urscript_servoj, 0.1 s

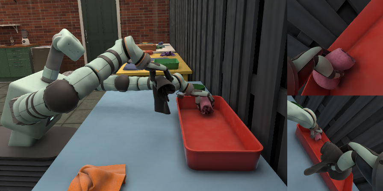R joints 124 72 -65 98 103 -86 69, 663 -151 203, 20 6 -98, 94 26 21, 16, tips 13 26 104, 17 53 105, 3 54 105. L joints 112 19 -48 24 49 -53 49, 882 57 37, 36 -1 -93, -93 4 -36, 29, tips 12 -13 104, 18 -55 105, 4 -55 105. Torso joints 56. Base. Camera 636 -1001 425, -5 96 -29, 100 4 -4
servoj([2.1706, 1.2506, -1.1363, 1.7140, 1.8035, -1.5017, 1.2024]) # right
rq_move(206) # right
set_thumb([0.013, 0.026, 0.104]) # right
set_index([0.017, 0.053, 0.105]) # right
set_middle([0.003, 0.054, 0.105]) # right
servoj([1.9491, 0.3256, -0.8372, 0.4220, 0.8571, -0.9223, 0.8475]) # left
rq_move(164) # left
set_thumb([0.012, -0.013, 0.104]) # left
set_index([0.018, -0.055, 0.105]) # left
set_middle([0.004, -0.055, 0.105]) # left
set_torso([0.056])
set_base([0.000, 0.000, 0.0000])

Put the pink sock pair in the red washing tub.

rq_move(252) # right
set_thumb([0.014, 0.030, 0.102]) # right
set_index([0.018, 0.050, 0.104]) # right
set_middle([0.003, 0.053, 0.104]) # right
servoj([1.9492, 0.3255, -0.8371, 0.4219, 0.8571, -0.9227, 0.8483]) # left
rq_move(153) # left
set_thumb([0.013, -0.011, 0.105]) # left
set_index([0.018, -0.059, 0.106]) # left
set_middle([0.004, -0.059, 0.106]) # left
set_base([0.000, 0.000, -0.0001])
